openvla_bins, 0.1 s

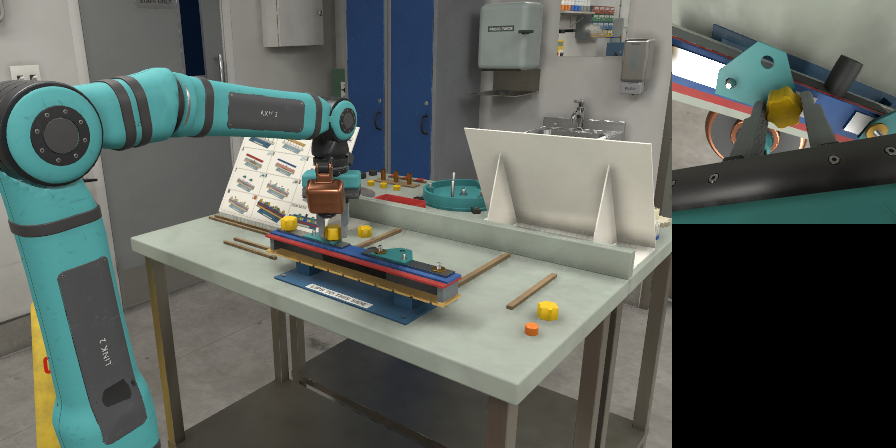R -5 14 1193, 3 96 30, 99 1 -14, 35. Base. Camera 477, -3 -95 -30

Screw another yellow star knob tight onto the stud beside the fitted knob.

128 128 128 128 133 129 58 128 128 128
